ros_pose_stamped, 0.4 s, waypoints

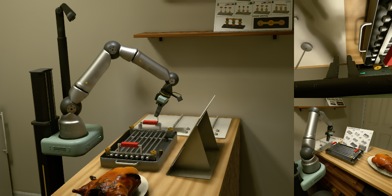R 455 234 119, -41 -1 -91, 1 -100 1, 18. Base. Camera 1052 -1711 690, -31 92 -23, 95 31 -4
pose: {position: {x: 0.4545, y: 0.2337, z: 0.1193}, orientation: {x: 0.977, y: 0.006, z: -0.212, w: 0.005}}
gripper: {position: 0.0180}
base: {forward: 0.0000, left: 0.0000, turn_left: 0.000}

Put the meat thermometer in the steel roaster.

pose: {position: {x: 0.4503, y: 0.3692, z: 0.0665}, orientation: {x: 0.899, y: -0.003, z: -0.438, w: 0.001}}
